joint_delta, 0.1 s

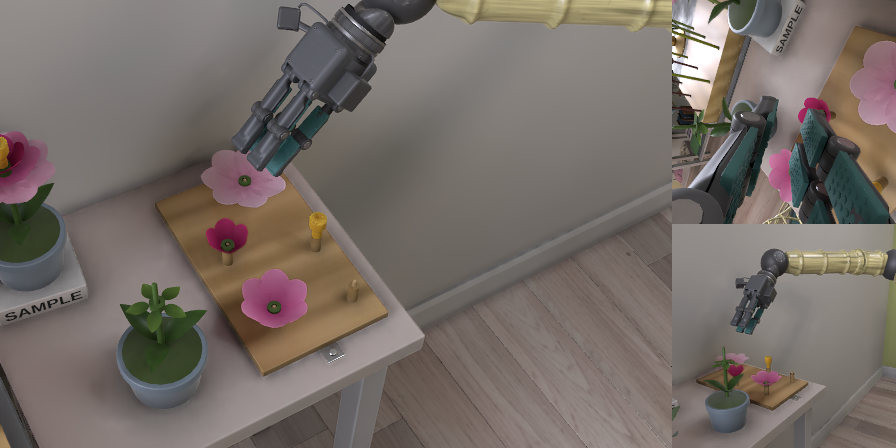R joints 125 67 64 113 -47 -53 45, 684 -225 164, 18 70 -69, -12 -68 -72, 22. Torso joints 408. Camera 188 337 951, 36 -52 -77, -77 -64 7

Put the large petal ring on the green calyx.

R453552519491556538423499
